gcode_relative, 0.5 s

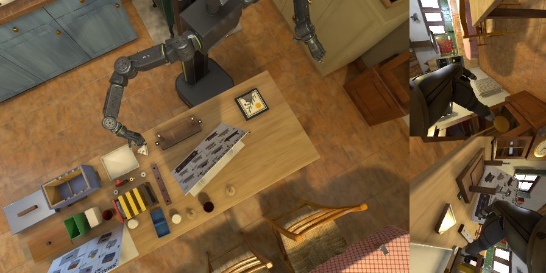R 229 -712 939, 64 -40 -65, 53 84 1, 51, tips 12 -4 104, 12 83 105, 5 36 62, -9 34 56, -18 33 50. L 546 384 991, 44 63 -64, -82 57 0, 54, tips 12 7 104, 12 -85 105, 5 -36 62, -8 -34 55, -18 -33 50. Base. Camera 597 -561 2203, -13 12 -98, 68 73 0

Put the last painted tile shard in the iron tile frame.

T1 G91 G1 X0.6 Y-0.8 Z-19.6 A-0.1 B-0.7 C-0.6 S51.0
